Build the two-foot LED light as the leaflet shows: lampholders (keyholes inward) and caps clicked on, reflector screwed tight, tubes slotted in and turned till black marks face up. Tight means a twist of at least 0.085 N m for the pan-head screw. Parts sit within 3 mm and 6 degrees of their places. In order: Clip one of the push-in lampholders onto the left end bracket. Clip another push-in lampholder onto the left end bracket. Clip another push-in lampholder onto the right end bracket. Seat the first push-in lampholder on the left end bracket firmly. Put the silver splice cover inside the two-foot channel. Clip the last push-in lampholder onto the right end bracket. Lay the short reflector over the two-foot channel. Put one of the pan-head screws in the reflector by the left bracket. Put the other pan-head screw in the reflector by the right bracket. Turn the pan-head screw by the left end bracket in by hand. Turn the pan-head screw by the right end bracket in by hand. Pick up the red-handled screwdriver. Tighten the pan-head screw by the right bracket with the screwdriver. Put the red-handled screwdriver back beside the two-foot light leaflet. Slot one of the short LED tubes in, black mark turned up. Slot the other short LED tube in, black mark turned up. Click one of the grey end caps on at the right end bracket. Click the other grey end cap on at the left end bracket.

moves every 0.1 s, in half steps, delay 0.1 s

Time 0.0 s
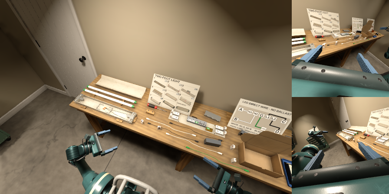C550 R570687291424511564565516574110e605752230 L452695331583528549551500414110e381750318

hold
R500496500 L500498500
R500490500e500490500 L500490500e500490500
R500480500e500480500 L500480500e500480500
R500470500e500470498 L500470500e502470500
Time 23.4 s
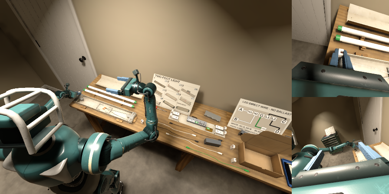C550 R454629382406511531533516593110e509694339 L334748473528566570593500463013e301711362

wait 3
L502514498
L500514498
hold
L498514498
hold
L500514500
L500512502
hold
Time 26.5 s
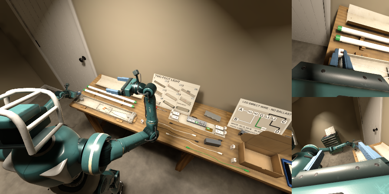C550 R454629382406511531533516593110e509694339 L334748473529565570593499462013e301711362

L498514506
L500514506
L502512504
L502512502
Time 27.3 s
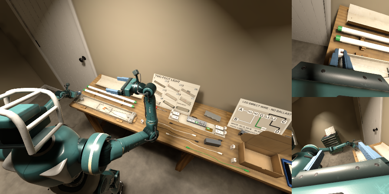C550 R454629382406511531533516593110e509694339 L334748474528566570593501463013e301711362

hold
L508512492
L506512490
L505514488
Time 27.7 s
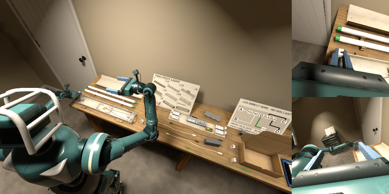C550 R454629382406511531533516593110e509694339 L335748473528565571593501463013e301711361

hold
L498514492
L496514494
L494514494
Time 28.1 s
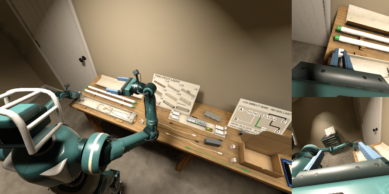C550 R454629382406511531533516593110e509694339 L335748472528565571593500463013e300711361

L492514494
L488514493
L486514495
L484516497
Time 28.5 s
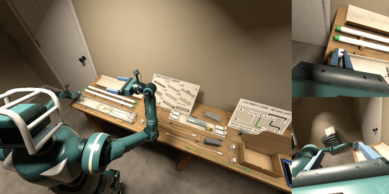C550 R454629382406511531533516593110e509694339 L335748472530564571592499462013e300711361

L482516499
L478516499
L478516501
L480516503
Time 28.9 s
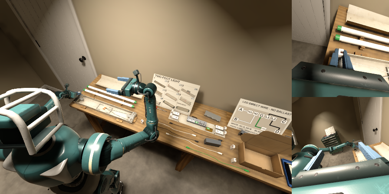C550 R454629382406511531533516593110e509694339 L334748473530565570592499462013e300711361

L480516505
L482516505
L486516503
L490516502498500506500
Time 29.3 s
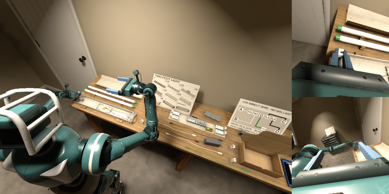C550 R454629382406511531533516593110e509694339 L333748473530565570592498461013e300711362

L492514500498504506500
L494514498498506504500
L496514498
L498514496
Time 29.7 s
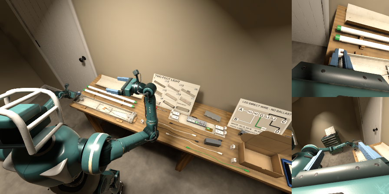C550 R454629382406511531533516593110e509694339 L334748473532565569591499459013e300710362

hold
L500514496
L500514496496498502500
L498514498
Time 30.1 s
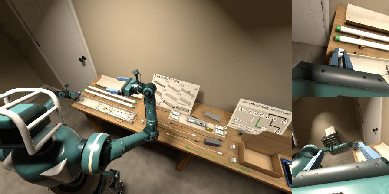C550 R454629382406511531533516593110e509694339 L334748473531565570592500460013e300711362

L500514500
L502514500
L504514500
hold
L506514502
L510512502
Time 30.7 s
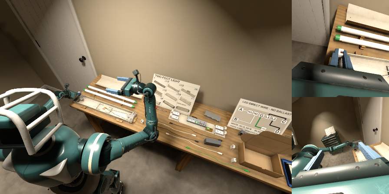C550 R454629382406511531533516593110e509694339 L334748473530565569592500460013e300710362

hold
L512512501
L512514499
L512514495
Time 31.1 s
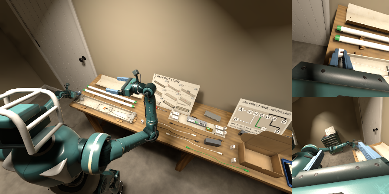C550 R454629382406511531533516593110e509694339 L334748473530566569592500460013e301710362

hold
L508512492
L508514490
L507514488
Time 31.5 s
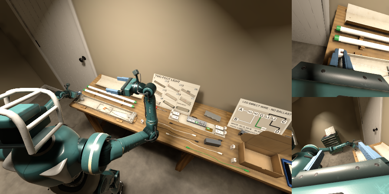C550 R454629382406511531533516593110e509694339 L335748473529565570592501461013e300711362

L507514486
L507514484
L507514484
L507514488
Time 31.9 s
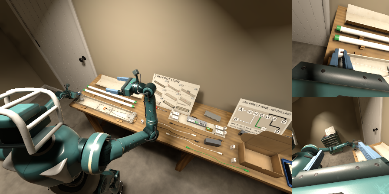C550 R454629382406511531533516593110e509694339 L335748472529565571592501461013e300711361

L504512490494500500500
L502510494
L500508496494498500500
L500508500
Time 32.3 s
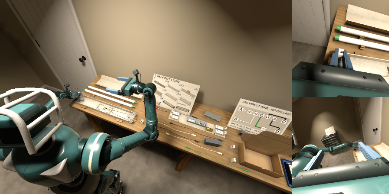C550 R454629382406511531533516593110e509694339 L335748472529565571592501461013e300711361

L498510502
hold
L498512502
L498512502498502502500
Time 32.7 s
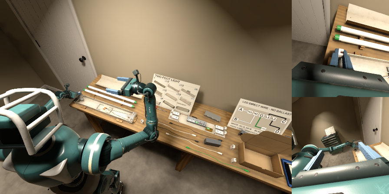C550 R454629382406511531533516593110e509694339 L335748472529565570592500462013e300711362

L498512508
L500512510
L500512506
L500514500
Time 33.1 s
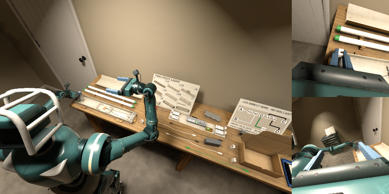C550 R454629382406511531533516593110e509694339 L335748473529566569592500461013e301710363

L498514496
L500514496
L500512494
L498514492
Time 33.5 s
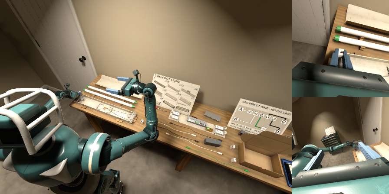C550 R454629382406511531533516593110e509694339 L335748473529565570592501461013e300711362

L498514490
L497514488
L496514490
L494514492
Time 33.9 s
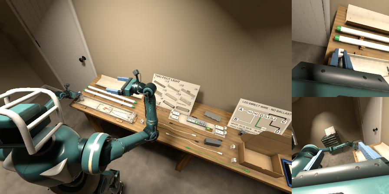C550 R454629382406511531533516593110e509694339 L334748472529565571592501461013e300711361

L494514496
L492514498
hold
L492514500496500502500
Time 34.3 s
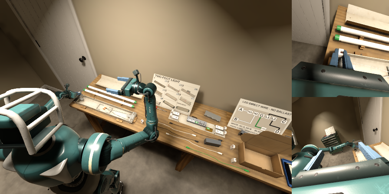C550 R454629382406511531533516593110e509694339 L334748472530565570592500461013e300711361

L492516502
L492514502498502502500
L490514504498504504500
L490514504498500504500
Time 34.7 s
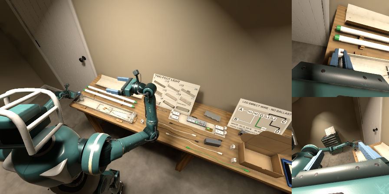C550 R454629382406511531533516593110e509694339 L334748472531565570592499460013e300710362

L492514506498494504500
L492514504498492502500
L492514502498496502500
L494514502
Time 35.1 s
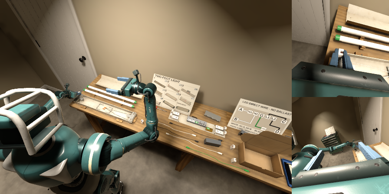C550 R454629382406511531533516593110e509694339 L334748473529565570592500462013e300711362

L496514504
L496512502498502504500
L496512500498506502500
L498514500498504502500
L498512502498498502500
